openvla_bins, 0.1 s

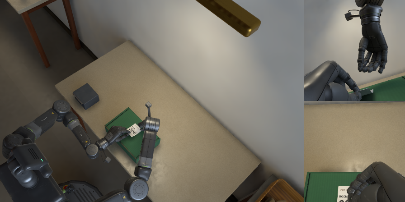R -64 132 1549, -70 17 70, 71 1 70, 0, tips 15 42 124, 22 51 125, 4 50 125, -12 51 121, -28 85 109. L -134 183 1566, 69 -2 73, -36 86 37, 0, tips 15 -42 124, 17 -53 125, 7 -44 64, -10 -42 58, -21 -41 52. Base. Camera 1568, 6 -50 -86

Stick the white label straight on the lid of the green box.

128 128 128 128 128 128 0 128 128 128 128 128 128 128 128 128 128 128 128 128 128 128 127 130 130 126 126 129 0 128 128 128 128 128 128 128 128 128 128 128 128 128 128 128 128 128 128
